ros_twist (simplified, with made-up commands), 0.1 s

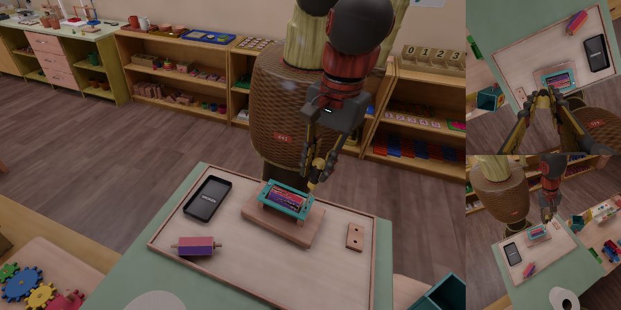R 427 141 940, 0 0 -100, -30 -95 0, 24. Camera 853 170 1312, -67 -36 -65, -47 88 0

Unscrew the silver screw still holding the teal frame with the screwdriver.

twist: {linear: {x: -0.005, y: -0.006, z: -0.009}, angular: {x: 0.00, y: 0.01, z: -2.29}}
gripper: {position: 0.015}
